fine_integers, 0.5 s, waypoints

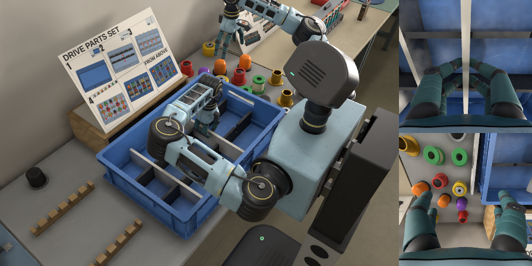R 546 -343 259, 0 0 -100, 0 100 0, 112, tips 19 -66 131, 19 66 131, -19 66 131, -19 -66 131. L 428 -36 93, 5 2 -100, -1 -100 -2, 3, tips 19 10 130, 19 -9 130, -19 -9 130, -19 11 130. Base. Camera -100 665 1021, 43 -54 -73, -79 -62 0
54607,-34346,25911,-1,-31394,-1,11170,1857,-6590,13113,1857,6577,13119,-1857,6573,13120,-1857,-6574,13119,42800,-3622,9302,-31180,196,-775,345,1856,1040,12978,1857,-925,13032,-1857,-889,13035,-1857,1083,13001,0,0,0

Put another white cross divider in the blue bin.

54590,-34345,25918,4,-31388,28,11170,1857,-6583,13116,1857,6568,13122,-1857,6568,13122,-1857,-6567,13122,42545,-3592,6743,-31183,202,-792,0,1857,-769,12072,1857,2073,11100,-1857,2009,11106,-1857,-1811,11172,16,11,0
